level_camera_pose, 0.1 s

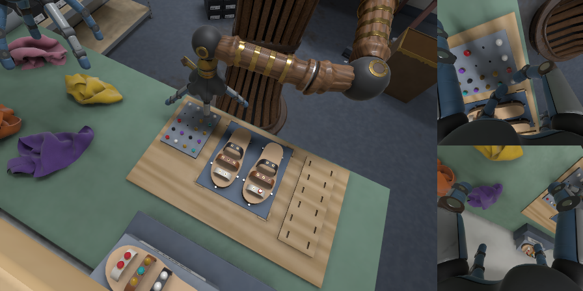R -380 392 442, -3 96 -28, 80 -14 -58, 195, tips 0 -110 179, 109 0 179, 0 109 179, -109 0 179. L -6 665 471, 1 100 0, -1 0 100, 21, tips 0 21 163, 146 0 158, 0 -20 162, -146 0 158. Camera 743, 5 91 42, 100 -6 0
R405598361497596472580486442195t500500500i500500500m500500500r500500500 L499666368501600500499500600021t500500500i500500500m500500500r500500500

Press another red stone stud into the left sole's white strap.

L498671368500600500499500600021r499500500
